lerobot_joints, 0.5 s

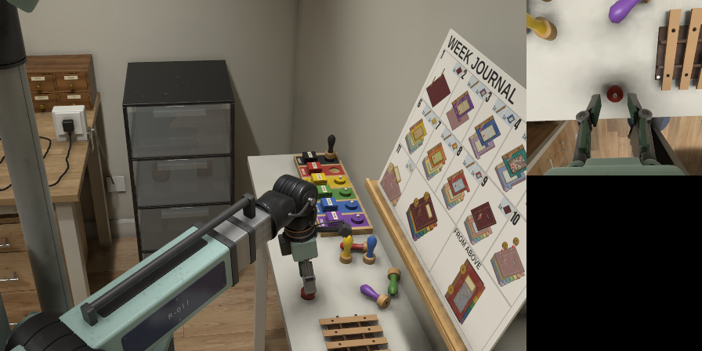R joints -56 95 35 36 -7 -87 40, 386 449 899, 17 5 -98, 27 -96 0, 44. Torso joints 588. Base. Camera 402 -551 1788, -10 84 -53, 99 14 3
{"j1.pos": -55.8, "j2.pos": 94.9, "j3.pos": 34.8, "j4.pos": 36.4, "j5.pos": -6.5, "j6.pos": -87.0, "j7.pos": 40.2, "grip.pos": 46, "t1.pos": 587.8, "forward.pos": 0.0, "left.pos": 0.0, "turn_left.pos": 0.0}

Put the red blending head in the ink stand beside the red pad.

{"j1.pos": -55.6, "j2.pos": 92.2, "j3.pos": 34.4, "j4.pos": 36.0, "j5.pos": -6.5, "j6.pos": -84.4, "j7.pos": 40.3, "grip.pos": 22, "t1.pos": 587.8, "forward.pos": -0.2, "left.pos": -0.1, "turn_left.pos": 0.0}
